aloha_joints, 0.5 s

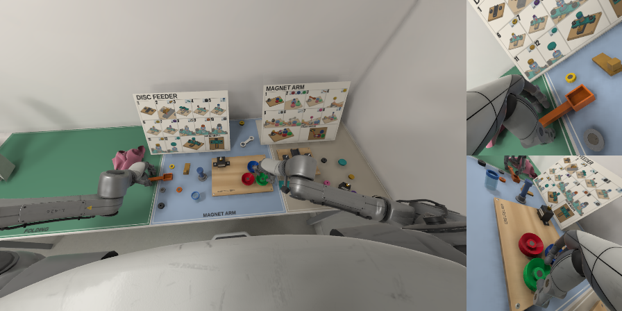R joints 9 54 -55 131 19 -53 27, 417 -172 30, 0 1 -100, 71 70 1, 18, tips 16 27 122, 17 75 123, 7 47 73, -11 45 65. L joints 35 77 -93 121 -7 -50 108, 465 354 16, 0 0 -100, -100 -7 0, 39, tips 14 -23 134, 26 -78 135, 7 -79 135, -11 -43 72. Torso joints 808. Base. Head -5 57. Camera 123 -5 693, 54 -5 -84, -9 -100 0
[0.609, 1.342, -1.618, 2.103, -0.127, -0.869, 1.893, 0.38, 0.014, -0.023, 0.134, 0.026, -0.078, 0.135, 0.007, -0.079, 0.135, -0.011, -0.043, 0.072, 0.157, 0.936, -0.958, 2.291, 0.339, -0.929, 0.476, 0.17, 0.016, 0.027, 0.122, 0.017, 0.075, 0.123, 0.007, 0.047, 0.073, -0.011, 0.045, 0.065, 0.808, 0.000, 0.000, 0.000, -0.087, 0.994]

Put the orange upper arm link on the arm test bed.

[0.608, 1.342, -1.617, 2.104, -0.128, -0.870, 1.893, 0.38, 0.014, -0.023, 0.135, 0.026, -0.079, 0.135, 0.007, -0.079, 0.135, -0.011, -0.044, 0.071, 0.183, 0.968, -0.939, 2.362, 0.374, -0.982, 0.499, 0.18, 0.016, 0.026, 0.122, 0.017, 0.075, 0.123, 0.007, 0.047, 0.079, -0.011, 0.044, 0.070, 0.808, 0.000, 0.000, 0.000, -0.087, 0.994]
